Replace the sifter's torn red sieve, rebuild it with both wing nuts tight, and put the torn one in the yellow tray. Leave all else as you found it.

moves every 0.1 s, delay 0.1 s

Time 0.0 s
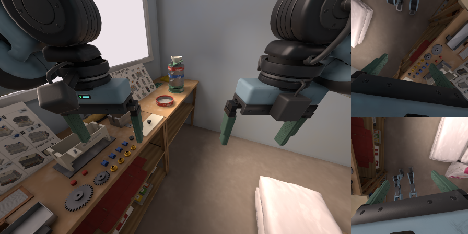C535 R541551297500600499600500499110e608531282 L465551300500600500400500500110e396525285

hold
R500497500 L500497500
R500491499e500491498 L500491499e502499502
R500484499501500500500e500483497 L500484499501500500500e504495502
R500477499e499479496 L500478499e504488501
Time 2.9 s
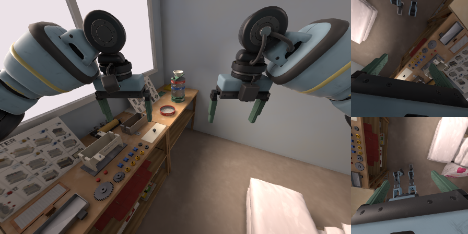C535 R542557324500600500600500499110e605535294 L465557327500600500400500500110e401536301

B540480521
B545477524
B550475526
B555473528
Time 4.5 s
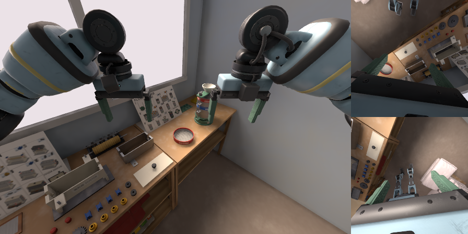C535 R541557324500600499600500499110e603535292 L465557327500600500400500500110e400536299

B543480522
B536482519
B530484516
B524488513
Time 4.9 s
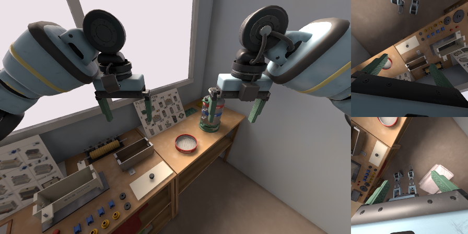C535 R541557324500600499600500499110e604535293 L465557327500600500400500500110e401536299

B517491509
B510495505
hold
B502498501
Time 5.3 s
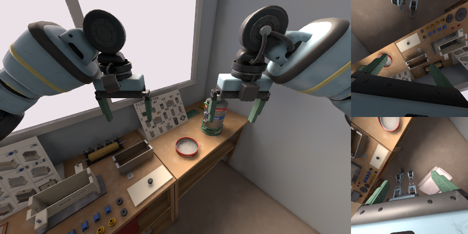C535 R541557324500600499600500499110e604535295 L465557327499600500400499500110e401536300

B503495503
B505492505
B508489507
B510486508
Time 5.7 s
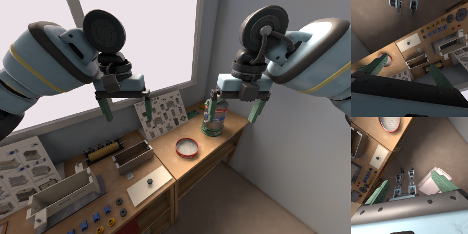C535 R542557324500600500600500499110e604535296 L465557327500600500400500500110e401536301

B512483510
B514481511
B516478513
B517476515
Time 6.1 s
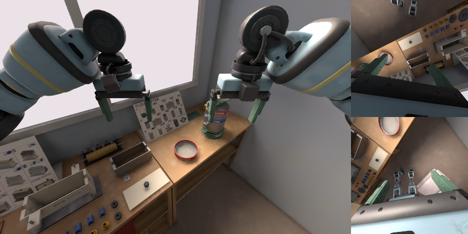C535 R542557324500600500600500499110e604535295 L465557327500600500400500500110e401536301

B519474516
B521472517
B522470518
B523467520
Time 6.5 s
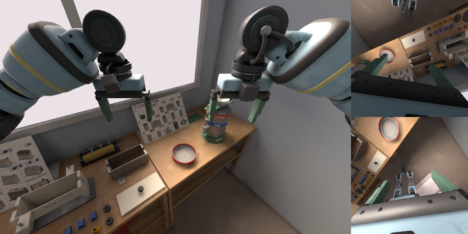C535 R542557324500600500600500499110e604535294 L465557327500600500400500500110e400536301

B525466521
B526464522
B527463522
B528462523
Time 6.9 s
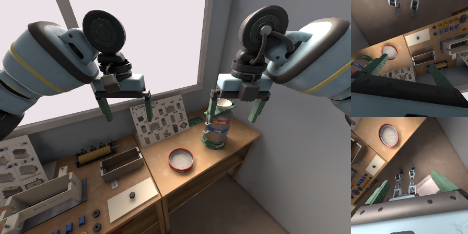C535 R541557324500600500600500499110e605535296 L465557327500600500400500500110e401536301

R500500500 B528462523
B528461524
B529461524
B529461524
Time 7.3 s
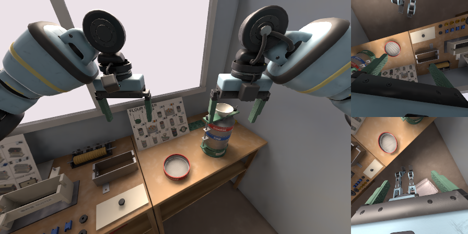C535 R541557324500600500600500499110e603535294 L465557327500600500400500500110e400536300

B529460524
B529460524
B529461524
B528462524
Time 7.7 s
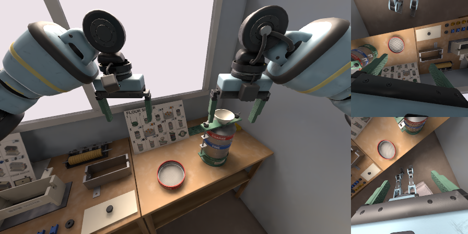C535 R541557324500600500600500499110e603535294 L465557327500600500400500500110e400536300

B527463523
B526464522
B525465521
B524467520
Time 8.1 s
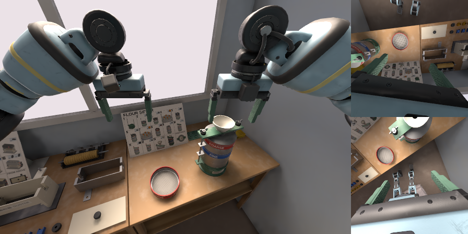C535 R541557324500600500600500499110e603535294 L465557327500600500400500500110e400536300

B523469519
B522470518
B520472517
B519474516
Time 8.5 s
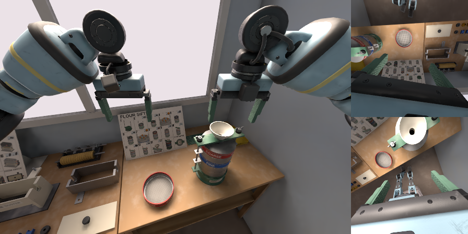C535 R541557324500600500600500499110e604535294 L465557327500600500400500500110e400536300

B517477514
B515480512
B513482511
B511485509
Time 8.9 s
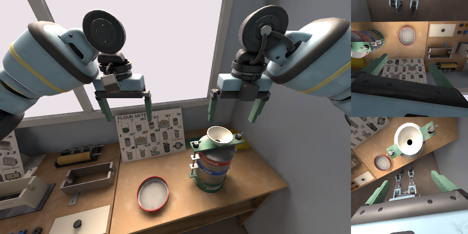C535 R541557324500600500600500499110e604535296 L465557327500600500400500500110e401536301

B509487508
B506490506
B504493504
hold
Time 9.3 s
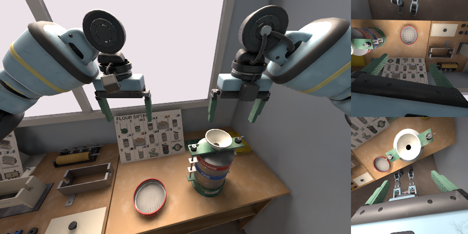C535 R541557324500600499600500499110e604535296 L465557327500600500400500500110e401536301

hold
hold
hold
L501501502501500500500
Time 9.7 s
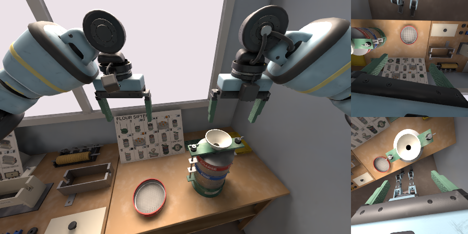C535 R541557324500600500600500499110e605535296 L465557327500600500400500500110e402536301

L502502505503500499500
L503503509504499497500
L504503513506499496500
L505504517509499495500e495501498
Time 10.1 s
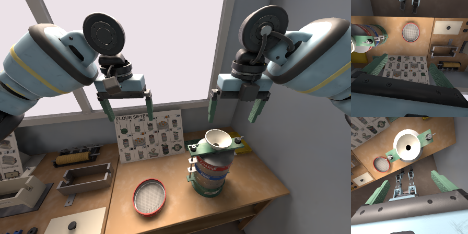C535 R541557324500600500600500499110e605535296 L466558330502600504400502499110e401537301

L506505521512500495500e494501497
L506504526514500494500e493503497
L506502529516500494500e493504497
L505501532517501494500e492506497
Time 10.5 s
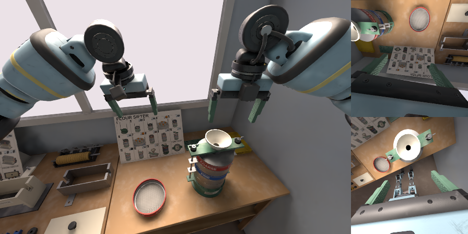C535 R541557324500600500600500499110e605535296 L468560338509598520400509500110e399538300

L505498535520502493500e491506496
L505495538523504493500e489506495
L505490538525505495500e489506494
L504485537527506496500e489506494
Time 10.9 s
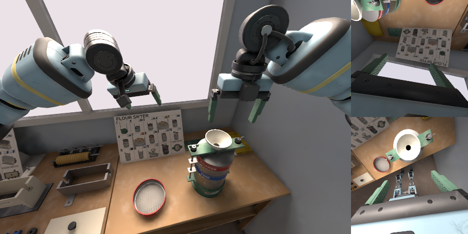C535 R541557323500600500600500499110e605535296 L471559355520585549402518509110e395540298

L505480534529508497500e488507493
L505479531530510498500e487509493
L506473526532512500500e487508492
L507470519533513502500e487508491
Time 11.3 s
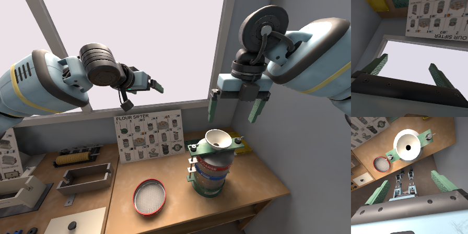C535 R541557324500600500600500499110e605535296 L473550369531557576405513528110e391543296

L509469511534515504500e487508491
L511470502534516506500e487508491
L514473493535517509500e487509491
L516475484535518511500e488508490
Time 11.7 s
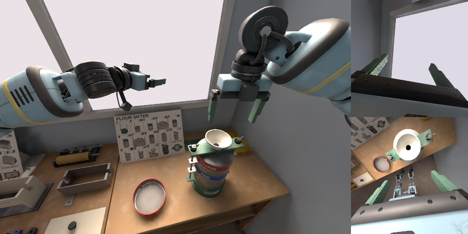C535 R541557324500600499600500499110e605535296 L477537372547518586414487549110e385546292

L518482476533520512500e488508489
L519489468532521514500e488508489
L520498462532520516500e488508490
L519506457531521517500e489508490
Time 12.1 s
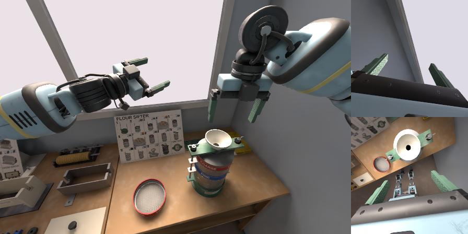C535 R541557324500600500600500499110e605535296 L485531361570491571437445555110e380549288

L518514453529521518500e489507489
L515521451528521519500
L511530451526521520500
L507536453524520520500
